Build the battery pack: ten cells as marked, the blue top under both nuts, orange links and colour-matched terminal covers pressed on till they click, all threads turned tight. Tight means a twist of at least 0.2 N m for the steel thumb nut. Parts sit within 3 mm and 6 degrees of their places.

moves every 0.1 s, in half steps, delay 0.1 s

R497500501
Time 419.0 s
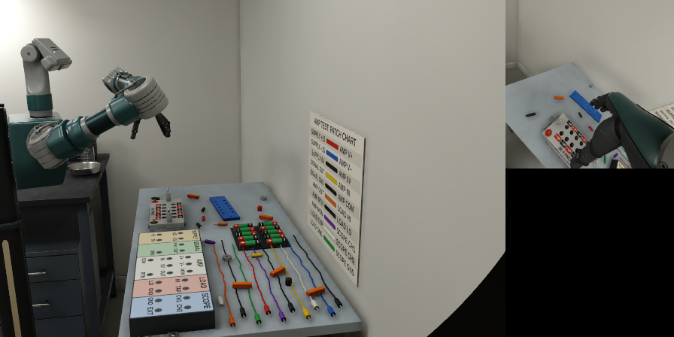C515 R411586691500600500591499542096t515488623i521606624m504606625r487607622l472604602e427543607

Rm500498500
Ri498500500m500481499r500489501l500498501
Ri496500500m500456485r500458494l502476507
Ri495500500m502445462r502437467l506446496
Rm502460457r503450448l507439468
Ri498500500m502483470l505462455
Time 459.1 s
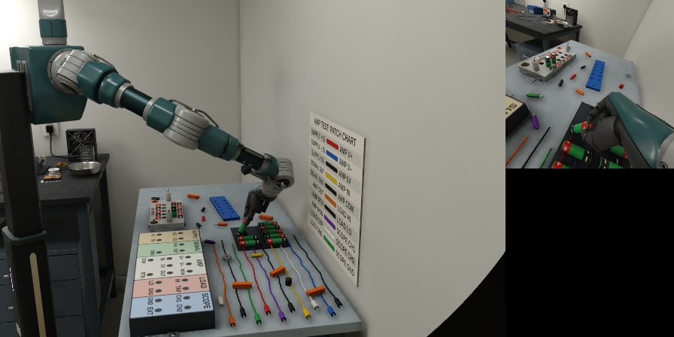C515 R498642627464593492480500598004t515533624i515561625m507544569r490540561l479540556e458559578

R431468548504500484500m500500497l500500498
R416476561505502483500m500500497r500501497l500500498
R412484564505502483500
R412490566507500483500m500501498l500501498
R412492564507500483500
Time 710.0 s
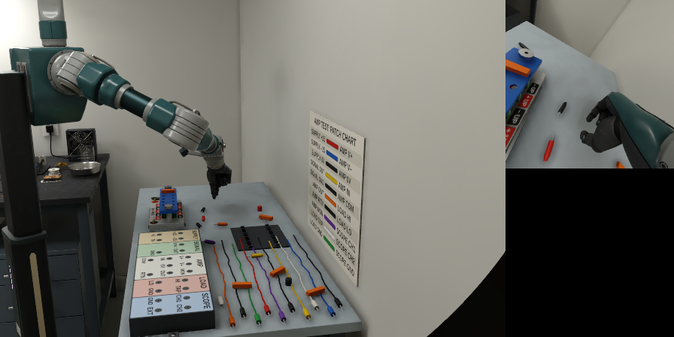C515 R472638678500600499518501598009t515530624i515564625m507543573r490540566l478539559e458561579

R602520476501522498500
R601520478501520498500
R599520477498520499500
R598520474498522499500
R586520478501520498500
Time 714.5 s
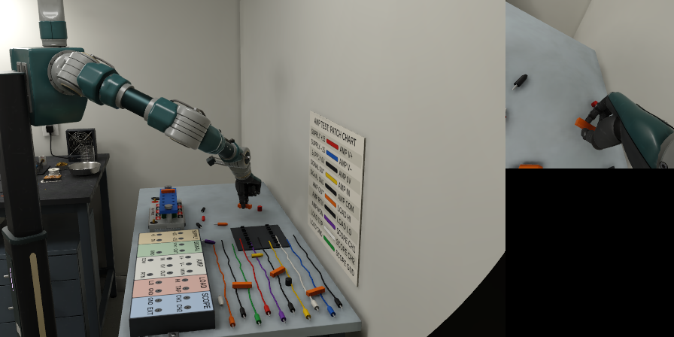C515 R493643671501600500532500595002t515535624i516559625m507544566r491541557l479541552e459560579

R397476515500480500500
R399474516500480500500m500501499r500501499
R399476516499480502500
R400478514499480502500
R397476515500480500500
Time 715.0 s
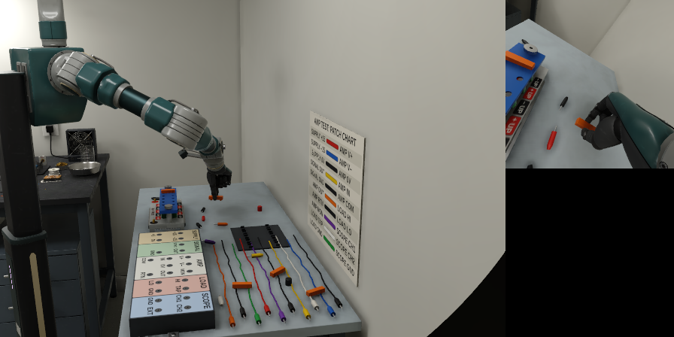C515 R468637675501600500514500599002t515535624i516559625m507545563r490542556l478541551e457560575

R397474515500478500500
R397476515500478500500e503504514
R400480514499480502500
R402482515499480502500
R411492514500482500500
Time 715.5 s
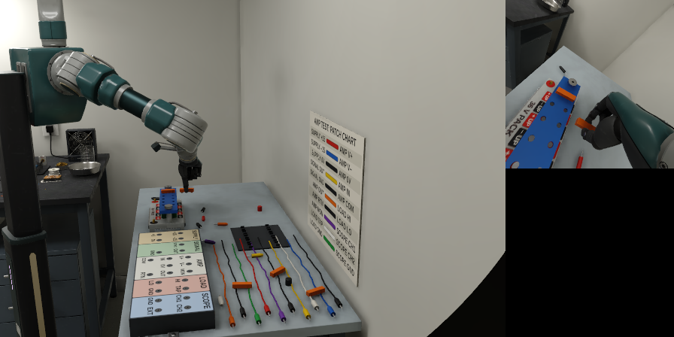C515 R442632680501600500495500600002t515535624i516559625m507545563r490542556l478541551e457562578

R427502510500484500500
R453514505500488500500
R478522502
R494518500
hold
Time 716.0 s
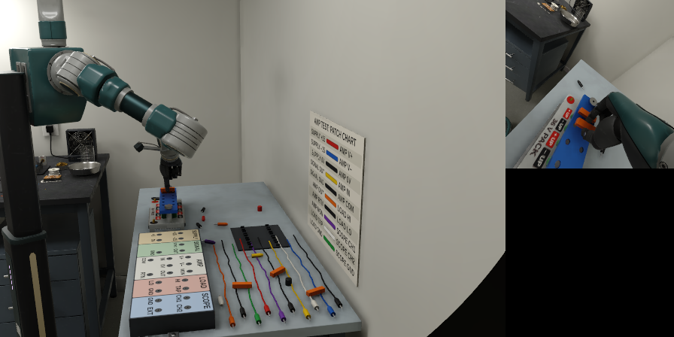C515 R426633682501600500483501598002t515535624i516559625m507545563r490542556l478541551e456567583

hold
hold
Rt502511497r500501500
hold
R497500501
hold
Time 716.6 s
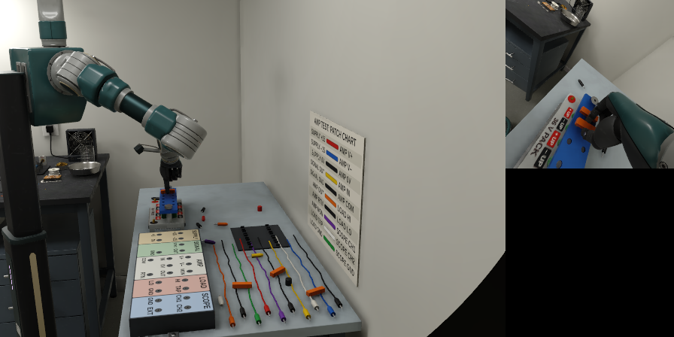C515 R427634682501600500483501599002t515535624i516559625m507545563r490543556l478541551e456567583

R497500501
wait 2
R498502499499500502500
R499506497499502502500
R499508497
R498508499
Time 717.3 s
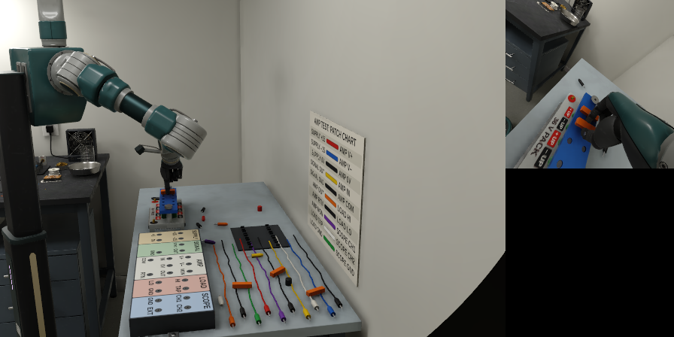C515 R427635682500600499484501599002t516535624i516559625m507545563r490543556l478541551e456567583

R497506501
R497506501
hold
hold
hold
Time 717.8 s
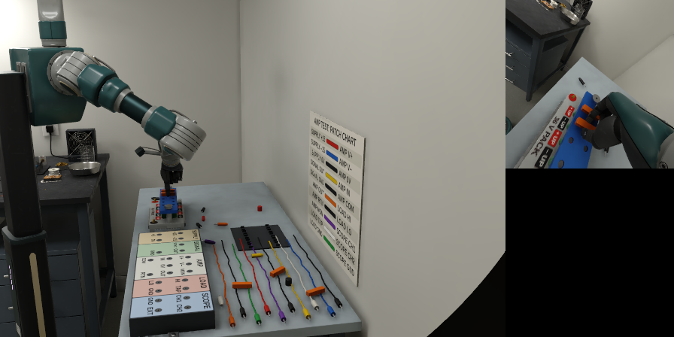C515 R427637682500600499484501599002t516535624i516559625m507545563r490543556l478541551e455568583

Rt501505498i501495498
Rt500499500i500499500
Ri500501500
Rt500499500i500501500
Rt500498500i500502500
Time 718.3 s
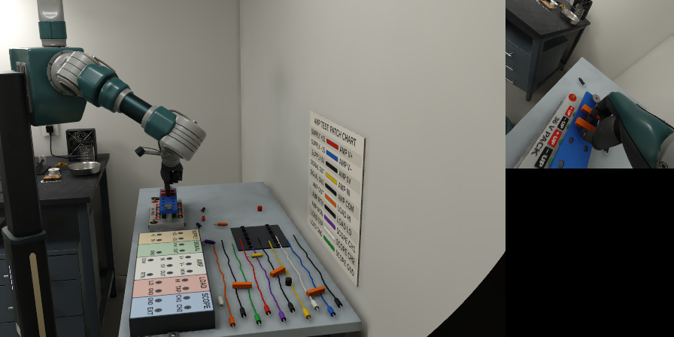C515 R427637682500600499484501599005t516534624i516561625m507545563r490543556l478541551e455568583

Rt500497500i500503500
Rt500498500
Rt500498500i499501500m500499504r500498503l500500502
R496494500m500498507r500497504l500499503
R496484500500502500500m500497505r500498506l501498506
R502474494500506500500m500498504r500500504
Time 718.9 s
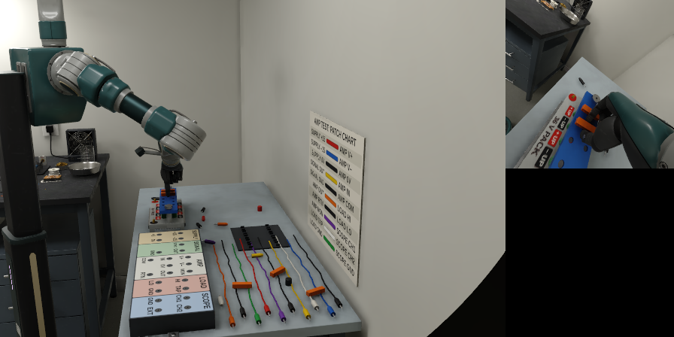C515 R427636682500600499484501599009t515530624i516564625m507544567r490541559l478541553e455568583

R510470485500512500500m499499503r500500503l500500503
R518474475500518500500r500500502l500500502
R525484463500522500500m500500502r500500502l500500502
R535494454500528500500m500501502r500500502
R541502445500534500500r500500502
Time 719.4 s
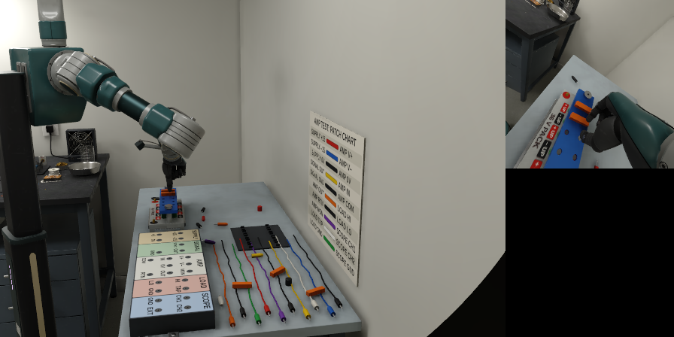C515 R431630677500600500496500600008t515530624i515564625m506542571r490540564l478539558e455565576

R545506440501536498500
R546508439501538498500m500501501
R548508439500538500500m500501501
R548510439498536499500m500501501
R548510439498536499500e485464455
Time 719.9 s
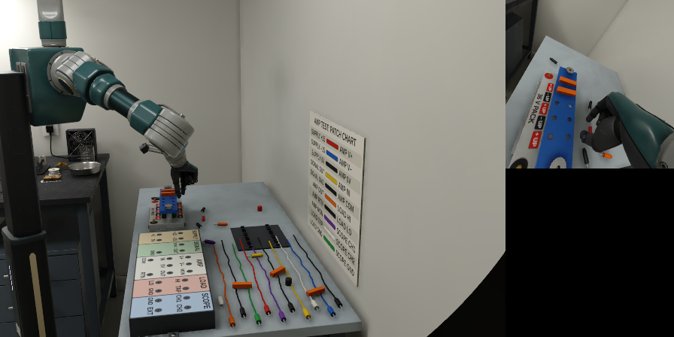C515 R443632661499600500528500596008t515530624i515564625m506543573r490540566l478540559e449559559

R548508439500538500500
R548508439501538498500
R546510439499536497500
R546510439498536499500
R548510439500538500500
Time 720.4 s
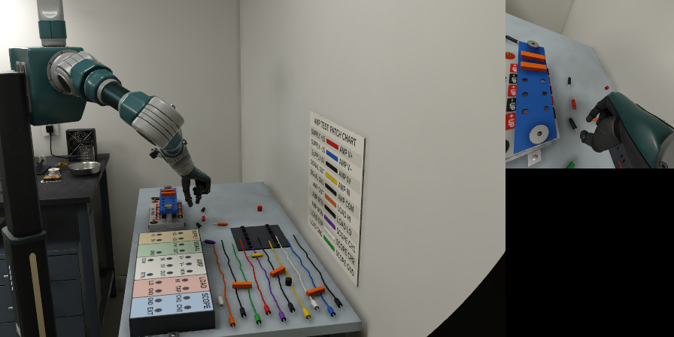C515 R456634644500600501558499581008t515530624i515564625m506544574r490540566l478540559e445551549

R548508439500538500500
R548508439500538500500
R548508439500536500500
R546510439498536499500
R548508439499538497500
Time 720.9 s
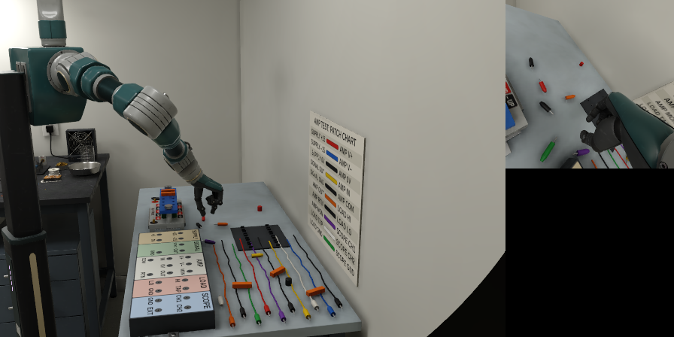C515 R469637628500600501582500557008t515530624i515564625m506544574r490540566l478540559e442544543

R548508439501538498500
R547508437500538500500
R546508439498536499500
R548508439498536499500
R548508439498538499500
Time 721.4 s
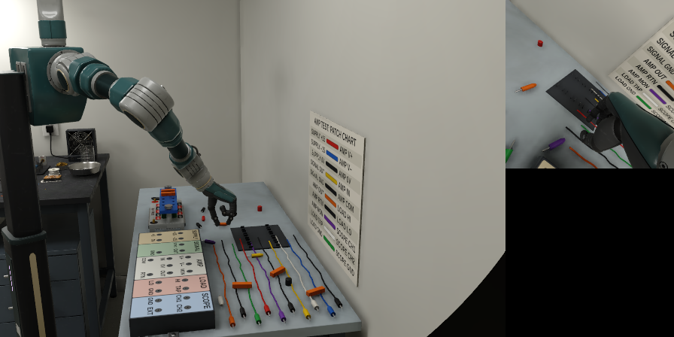C515 R482639611500600501596499526008t515530624i515564625m506544574r490540566l478540559e441539541

R548508437500538500500
R546510439500536500500
R548508439500536500500
R548508439498536499500
R548508439498538499500
